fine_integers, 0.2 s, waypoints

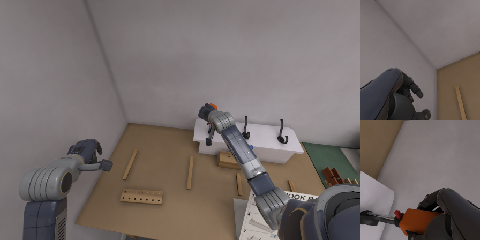R 647 -288 1148, 50 -57 -65, 75 66 -1, 36, tips 15 20 124, 22 70 125, 4 71 125, -13 68 122, -27 66 109. L 459 213 1216, 26 0 -97, -97 0 -26, 13, tips 15 -27 124, 15 -67 126, 6 -43 74, -10 -41 66, -22 -39 60. Base. Camera 113 -16 1707, 69 -14 -71, -20 -98 0
64742,-28826,114809,9429,21157,-4501,3570,1549,1982,12440,2160,7048,12513,418,7056,12538,-1273,6848,12186,-2729,6561,10879,45884,21256,121596,-20869,20775,-2702,1348,1517,-2656,12442,1522,-6664,12555,648,-4345,7403,-1007,-4064,6631,-2163,-3885,5971,0,0,0

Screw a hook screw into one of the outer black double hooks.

64662,-28818,114648,9446,21195,-4504,2119,1636,5872,10954,2057,4957,11890,407,6010,12239,-1207,6353,12006,-2630,6498,10843,45882,21241,121598,-20875,20781,-2700,1353,1530,-2649,12444,1513,-6637,12549,642,-4352,7399,-1010,-4072,6641,-2140,-3881,5972,15,12,0
